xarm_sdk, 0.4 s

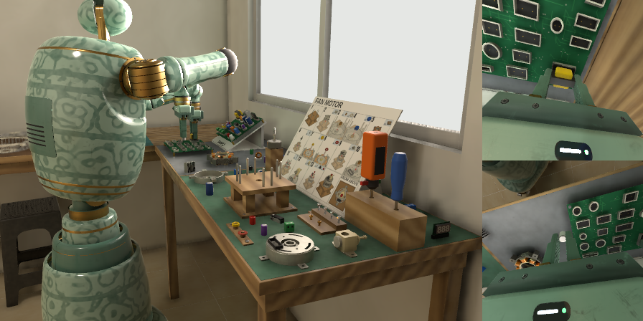R 451 32 95, -1 0 -100, 50 86 0, 13. L 640 179 47, 0 1 -100, 49 87 1, 41. Base. Camera -626 -1227 389, 73 64 -24, 66 -75 -1
right.set_servo_cartesian([450.6, 32.2, 94.8, -179.9, -0.3, 149.9])
right.set_gripper_position(101)
left.set_servo_cartesian([639.5, 178.9, 47.0, 179.5, -0.2, 151.0])
left.set_gripper_position(318)
base.move(0.0, 0.0, 0.0)

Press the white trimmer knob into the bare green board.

right.set_servo_cartesian([449.6, 31.9, 95.9, -179.9, -0.3, 149.9])
right.set_gripper_position(0)
left.set_servo_cartesian([639.7, 178.1, 50.2, 179.5, -0.2, 151.0])
left.set_gripper_position(403)
